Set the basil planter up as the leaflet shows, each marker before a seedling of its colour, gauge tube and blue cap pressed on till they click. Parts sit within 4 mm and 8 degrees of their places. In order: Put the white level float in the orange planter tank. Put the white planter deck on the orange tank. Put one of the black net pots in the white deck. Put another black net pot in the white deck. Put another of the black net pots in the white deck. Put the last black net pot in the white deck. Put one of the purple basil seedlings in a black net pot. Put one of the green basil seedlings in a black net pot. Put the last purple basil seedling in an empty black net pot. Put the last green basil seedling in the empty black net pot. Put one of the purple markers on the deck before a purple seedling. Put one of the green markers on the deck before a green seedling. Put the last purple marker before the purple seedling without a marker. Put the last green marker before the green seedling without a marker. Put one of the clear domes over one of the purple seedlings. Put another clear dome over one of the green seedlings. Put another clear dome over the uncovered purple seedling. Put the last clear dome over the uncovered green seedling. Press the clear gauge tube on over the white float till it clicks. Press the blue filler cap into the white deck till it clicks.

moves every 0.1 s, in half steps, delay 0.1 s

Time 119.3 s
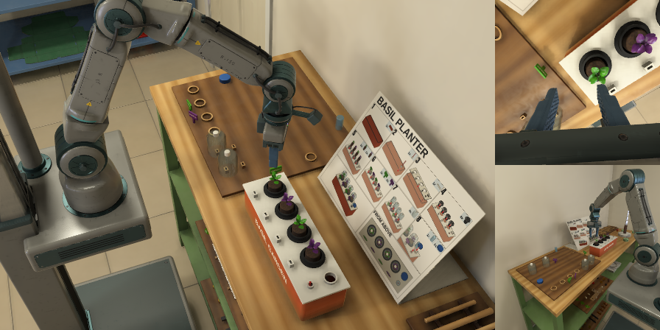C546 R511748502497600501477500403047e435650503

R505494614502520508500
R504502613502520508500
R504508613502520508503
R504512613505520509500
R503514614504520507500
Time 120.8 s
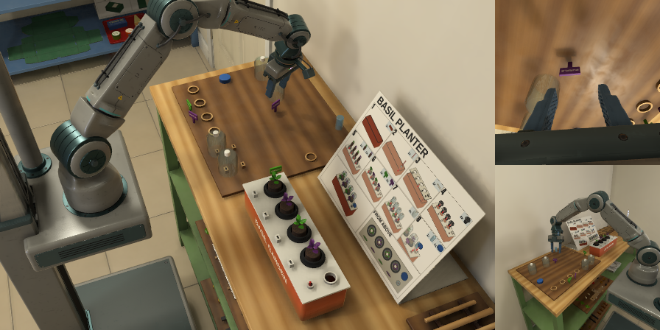C546 R515770584481597517430499428050e454676539

R502530508503502501500
R501510502
R502500499502500499500
hold
hold
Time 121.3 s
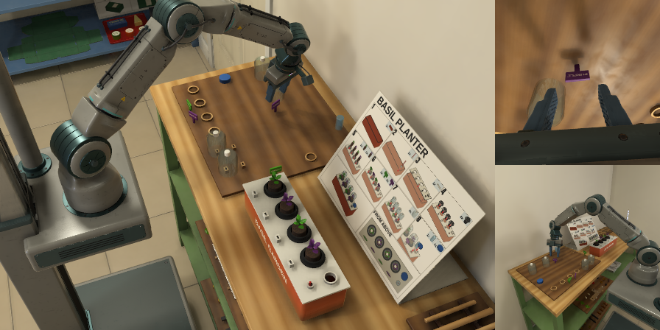C546 R515774585481597518430500429050e456678540

R499500498
hold
R500512500
R500534500500496500500
R499548498
R499544498
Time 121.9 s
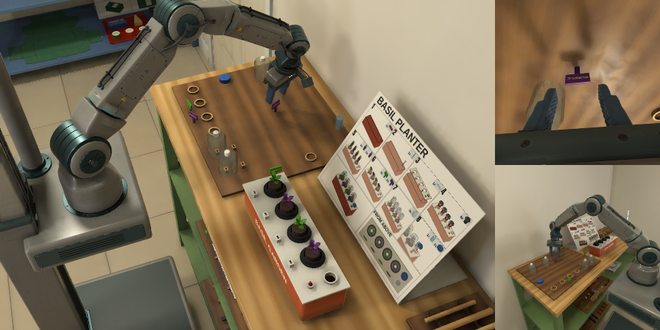C546 R515778585481597518431500428050e457681540

R499528498500498500500
hold
hold
hold
R500500500500500500479
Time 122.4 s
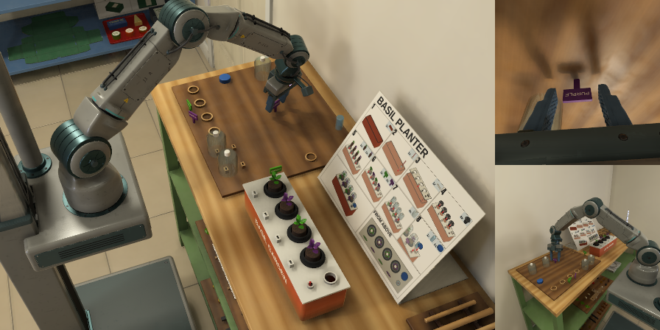C546 R515783585481597518432500427050e458683541

hold
hold
hold
R500484500
R499458498500500500495
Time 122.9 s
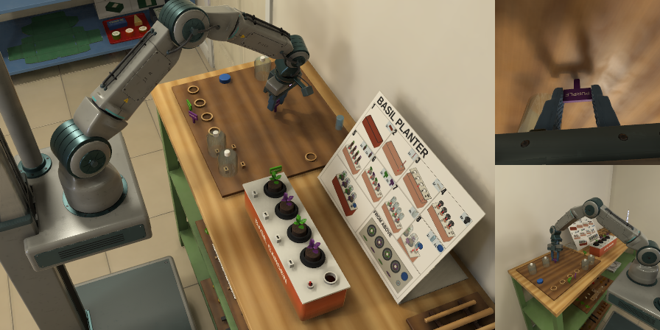C546 R515782585481597518432500427033e458682541

R501432481500496500500
R501418453500490500500
R501418426500484500500
R501426409500478500500
R501438401500476500500
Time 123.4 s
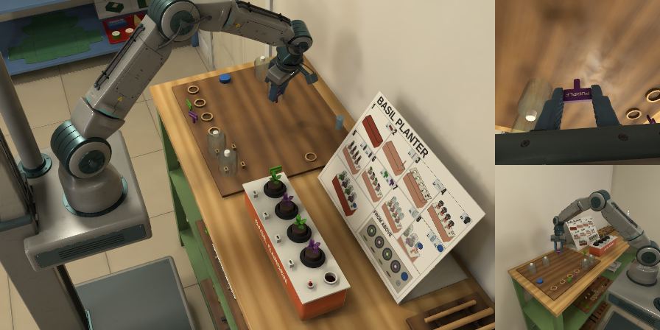C546 R515763571480597516440501420033e453671531

R501448393498476501500
R501456389498476501500
R503462388498476501500
R505466387500476500500
R502468386501476502500
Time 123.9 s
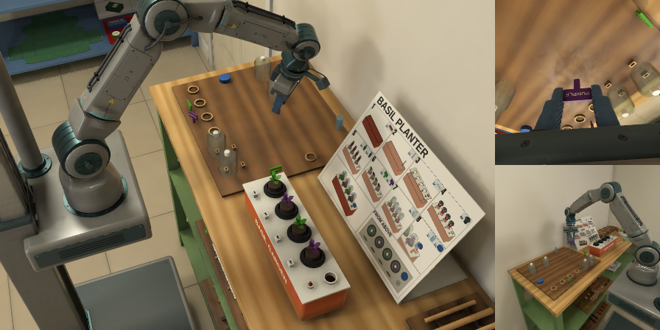C546 R515752543477597511459501409033e450662518

R501472384498474501500
R503474383498474501500
R503478383498476501500
R502480382500476500500
R502484382500476500500
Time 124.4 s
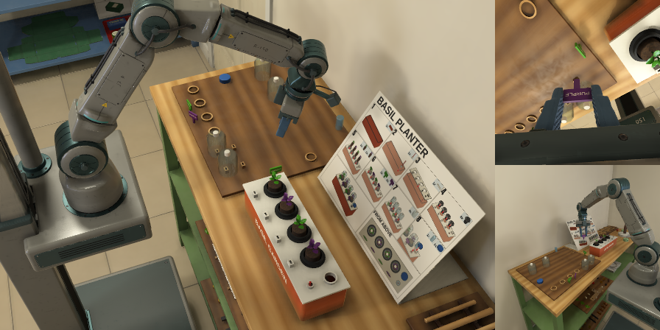C546 R516745512475597505480500402033e448658506

R503486383500476500500
R504488382500476500500
R503490381498476501500
R503494381498476501500
R503498381500476500500
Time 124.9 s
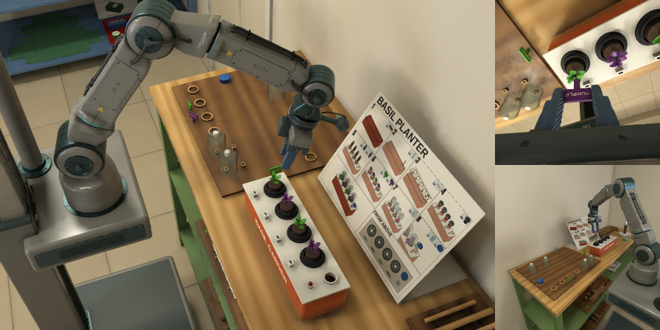C546 R516742481474597500502500400033e450658496

R503502381499476498500
R502506382499476498500
R503512383500476500500
R503520383500476500500
R505532387500476500500e525526463
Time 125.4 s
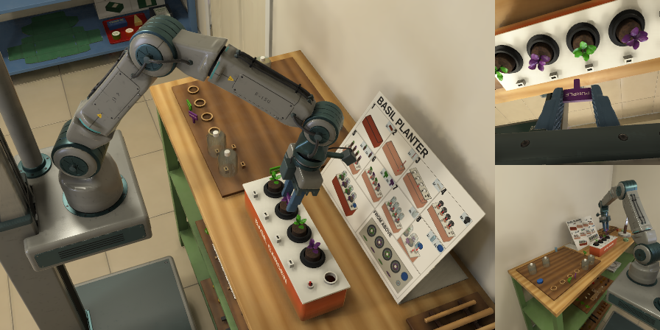C546 R516745450475597495524501403033e454662484

R502546395499476498500
R502556418497482499500
R500558452
R501544481
R501522497
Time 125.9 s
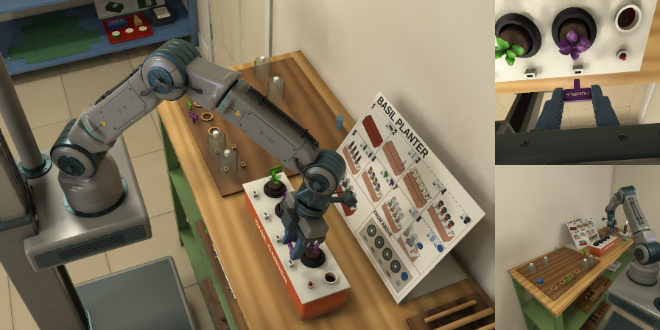C546 R517758432476597491536500407033e460668477

hold
hold
hold
R500502500
R500506500501498502500
R499512498
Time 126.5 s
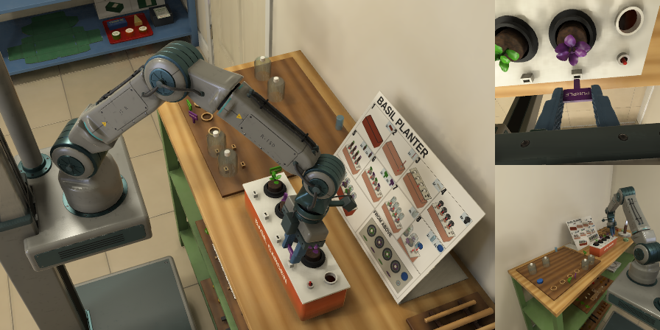C546 R517759432476597491536500407033e460669477

R500512500
R498512501
R500510500
R500512500
R500512500
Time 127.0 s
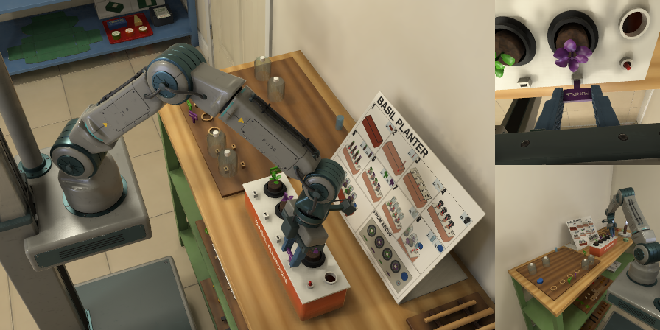C546 R517762432475596491536501407033e461670476

R498510501
R500504500
hold
hold
R500500500500500500514
R500500500500500500511
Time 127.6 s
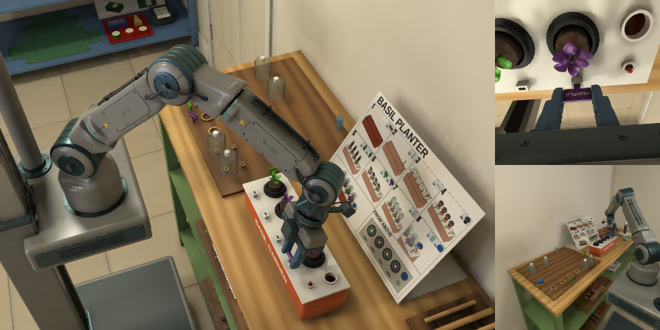C546 R517763432475596491536501407047e462670476

hold
hold
R501486502
R500460504
R498438522500490500500
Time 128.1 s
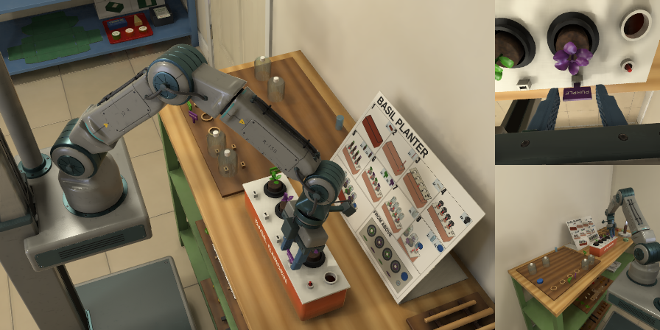C546 R517760432475596491536501407044e461669477

R496432553500472500500
R493444585500458500500
R493458601500452500500
R493474605500448500503
R492484608500448500500
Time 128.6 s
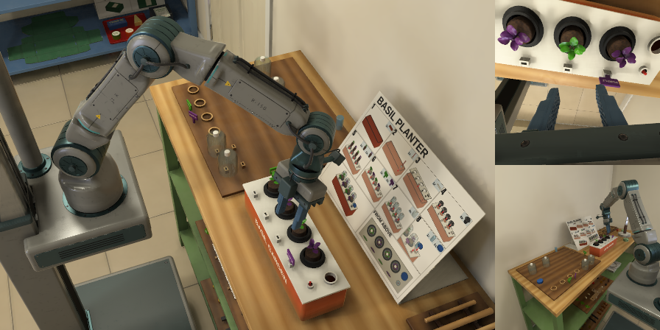C546 R515747453481597483567500426047e449658487

R494492611500448500500
R494498611500448500500
R493506610501448502500
R492512611500448500500
R493518610502448499503
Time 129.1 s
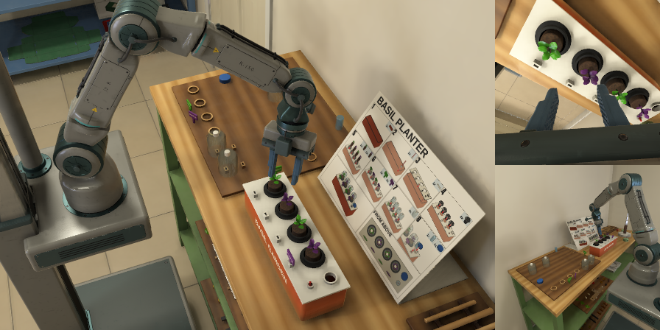C546 R514747482491596475594500465047e441653497

R493526610502448499500
R495538604501448502500
R495550600500448500500
R496564590500448500500
R494578575502450499500
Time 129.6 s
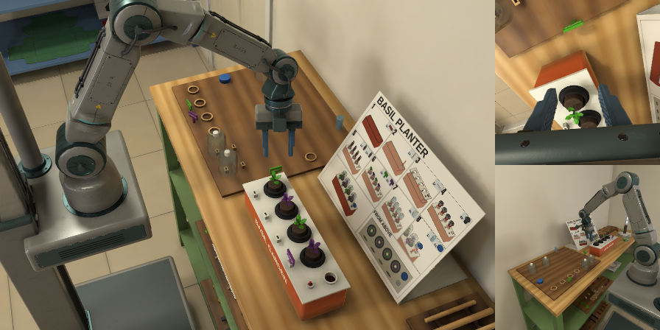C546 R513758508503596474599500512050e441654504

R497582555502458499500
R499570531502474499500
R500548512500488500500
R499524503
hold
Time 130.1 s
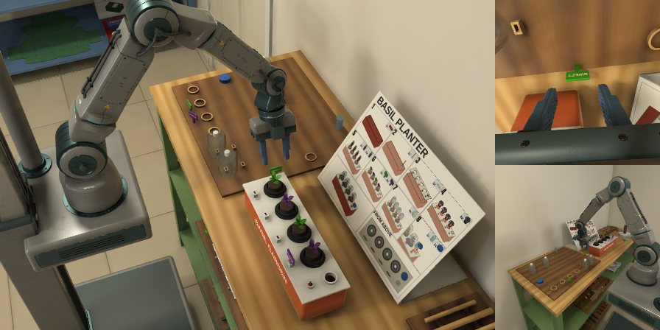C546 R513774516508596475594500533050e447658508

hold
hold
hold
R502522499
R503544498
R503550498
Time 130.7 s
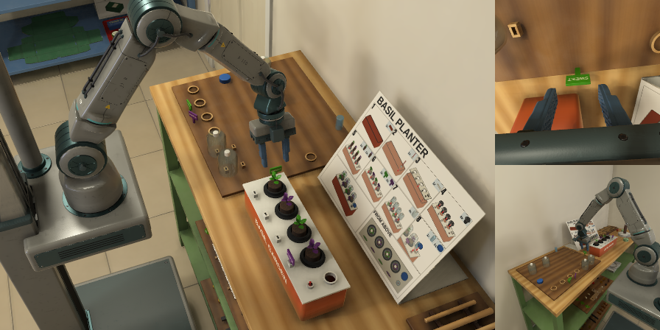C546 R513778516509597475594500533050e450660509

R503536501
R500518500
R500506500
hold
R500500500500500500479
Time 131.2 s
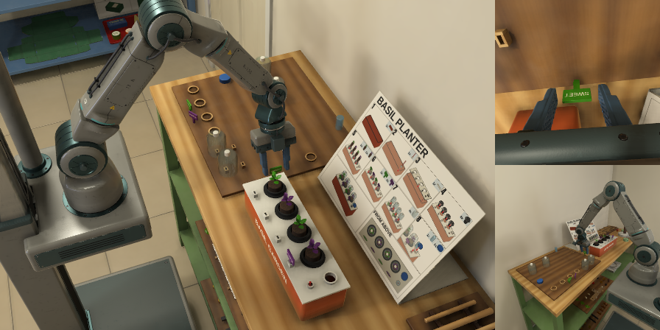C546 R513783516509597475594500533050e453662510

hold
hold
hold
R499494498500500500495
R499474498
R499448498500502500500
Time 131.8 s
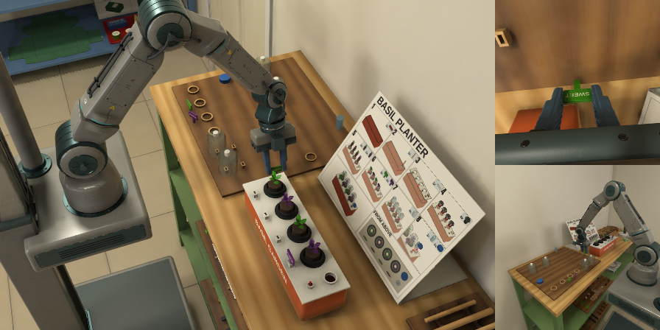C546 R513781516509596475594500533033e452661510

R499428494500514500500
R499422487500526500500
R499424478501536502500
R499426470501538502500
R499430462500538500500
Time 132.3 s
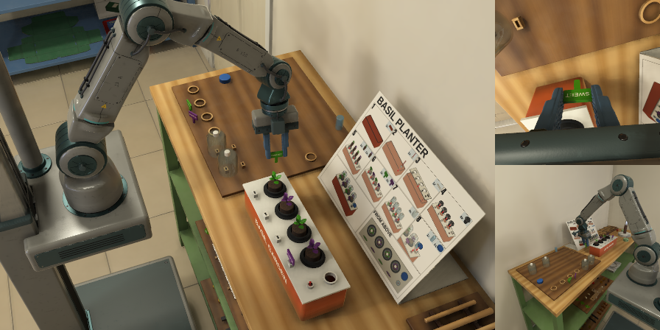C546 R513762512503597475599500510033e443655505

R498434455500538500500
R497440446498538501500
R499446441498538501500
R500454436500540500500
R499460434500540500500
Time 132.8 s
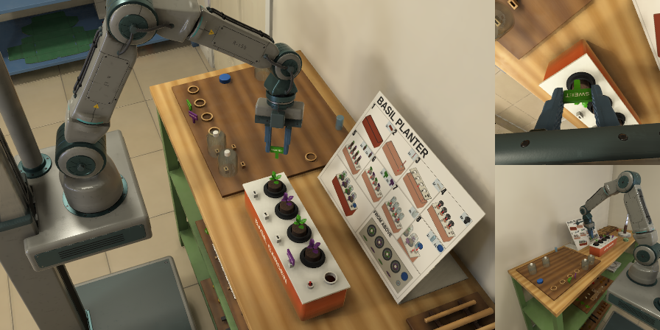C546 R512747498494597475597500475033e438652501

R498466428500538500500
R498472428500538500500
R499478425500538500500
R498484423498538501500
R499492422498538501500
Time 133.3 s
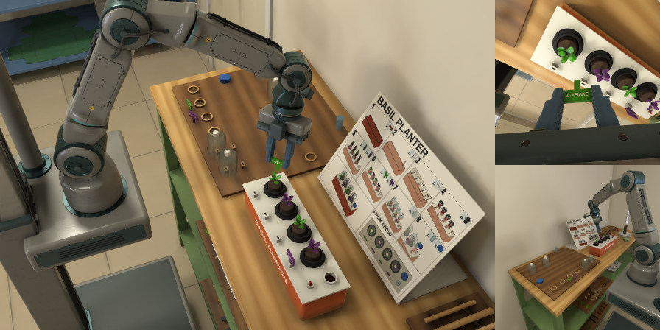C546 R511740479486597479582500443033e438651495

R498500420500538500500
R499508422500538500500
R498516423500538500500
R498528428500538500500
R499538434500538500500
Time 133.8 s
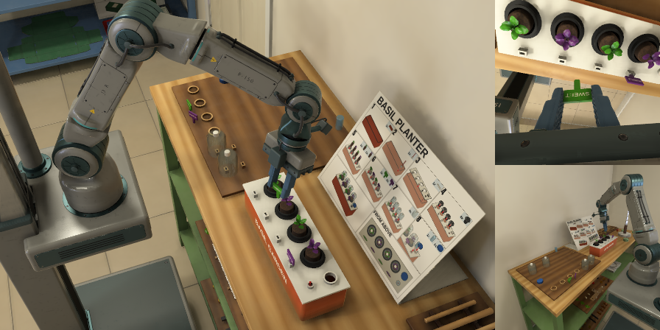C546 R511743459479597486558500418033e444655489

R499550445500538500500
R498560460500536500500
R498562476498524501500
R500554488499510498500
R500532496
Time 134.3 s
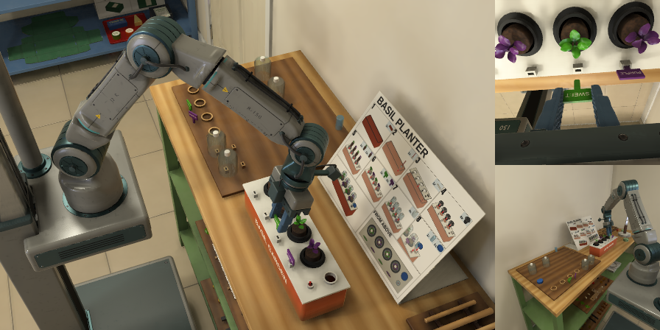C546 R511757449476597491536500407033e453661485

hold
R500500500500500500500
hold
hold
R501504502
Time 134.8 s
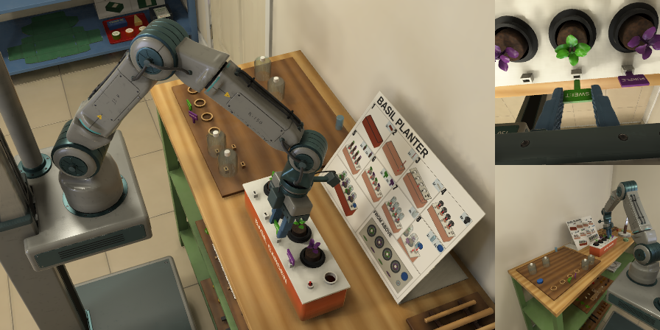C546 R510758449476597491536500407033e453661485

R501508502
R501512502
R500512500
R500512500
R500512500
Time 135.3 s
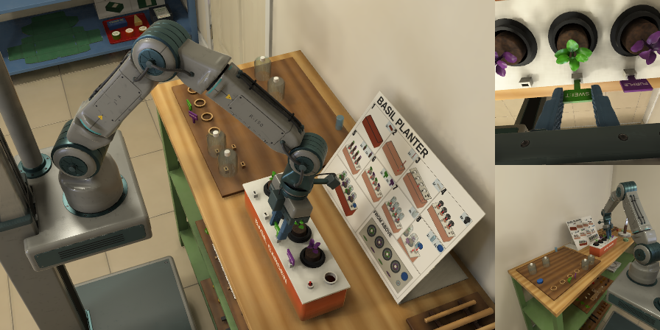C546 R511761449476597491536500407033e454662485

R500512500
R500512500
hold
hold
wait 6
R500500500501500502515
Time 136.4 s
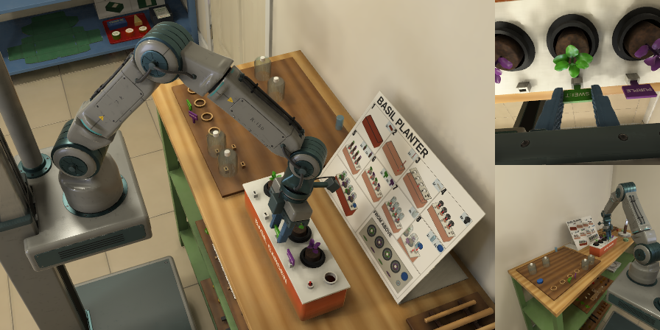C546 R511763449476597491536500407033e455663484

R500500500501500502511
hold
hold
R499492503
R499466505
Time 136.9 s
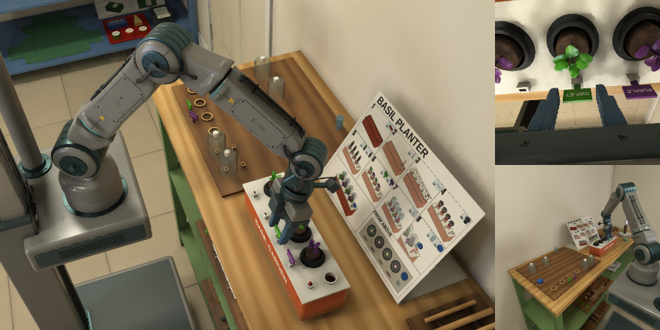C546 R511763449475597491536501407044e455663484

R493446516
R476444546500496500500
R463456576498492501500
R455468595498490501500
R454480597500490500500
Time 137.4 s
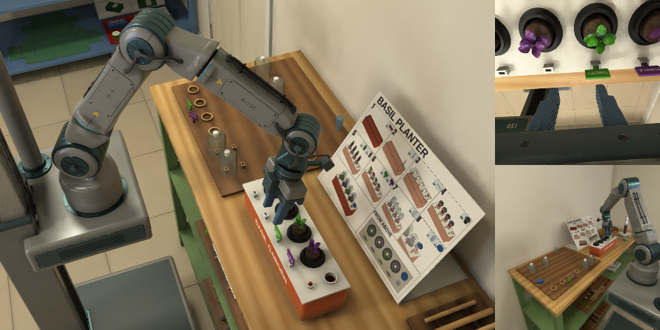C546 R505752461476596490539500408044e444654491

R454488597500490500500
R454494597500488500500
R453498600501488502500
R452500598501488502500
R452500598500488500500
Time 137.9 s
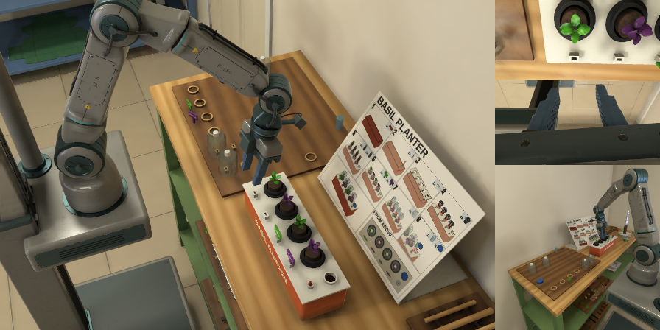C546 R493750487477597487548500412044e430648498

R452502598500490500503
R453506600503490501500
R455508599503488501500
R454510597500488500500
R452510598500488500500
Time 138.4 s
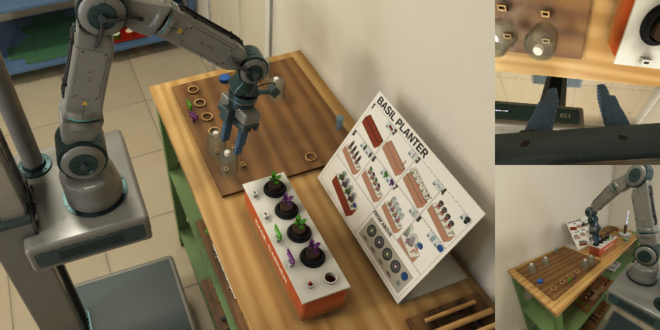C546 R481751513479597485557500418047e423646503

R452514598501490502500
R454516597501490502500
R454518597500488500500
R454520597502488499500
R453524596503488501500
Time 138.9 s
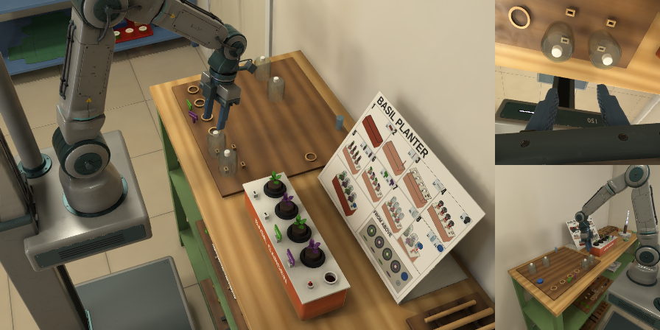C546 R469755539481596482566499425047e422647510

R455528595501490502500
R455532595500490500500
R456538592500488500500
R459546586502488499500
R465554573503490501500
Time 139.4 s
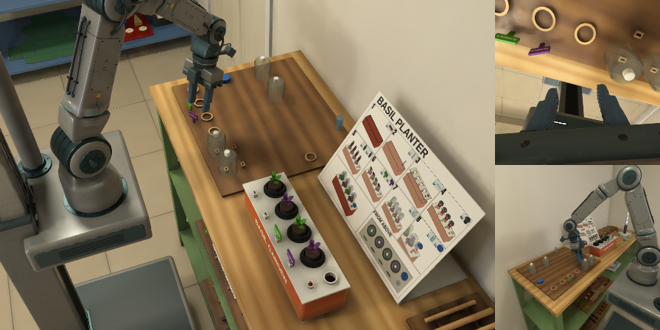C546 R458764563482596480573500432047e427652523

R475554549
R487544526
R496524509
hold
R500500500
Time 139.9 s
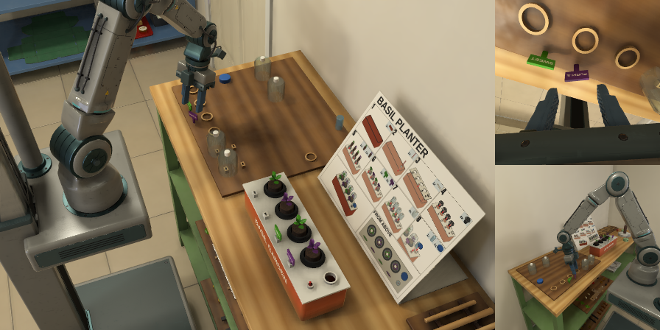C546 R453774573483597481575500434047e431656530

hold
R500506500500498500500
R500526500
R500544500500496500500
R502546499
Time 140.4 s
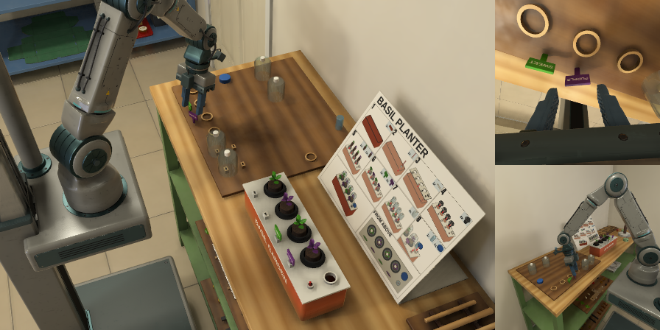C546 R453779573483597480576500435047e433658533

R500534500
R499516498
hold
hold
R500500500500500500482
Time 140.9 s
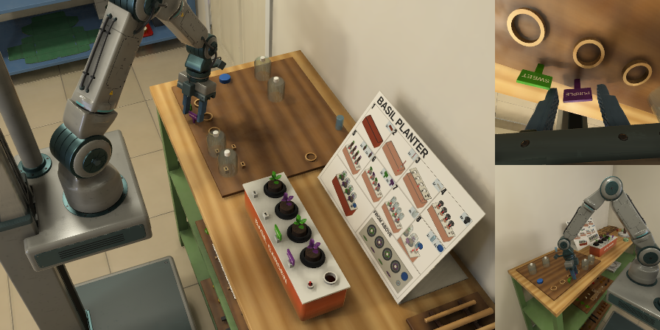C546 R453783573483597480577500436047e435660535

hold
hold
hold
R500492500500500500494
R502470499
R505446493
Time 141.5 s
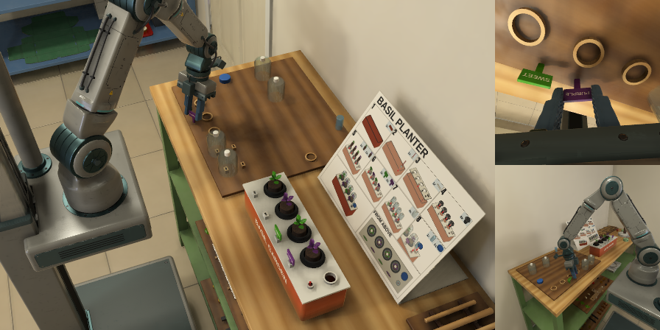C546 R454781573483597480577500436033e434659534

R513424474500504500500
R522418453500510500500
R531424434500512500500
R538436421498512501500
R541448414498512501500
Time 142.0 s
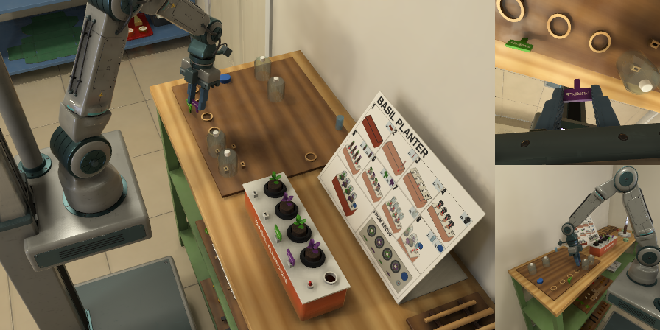C546 R460762560482597482572500430033e426650519

R544458411498514501500
R546464407500514500500
R548468406500512500500
R547474404497512499500
R547478404497512499500
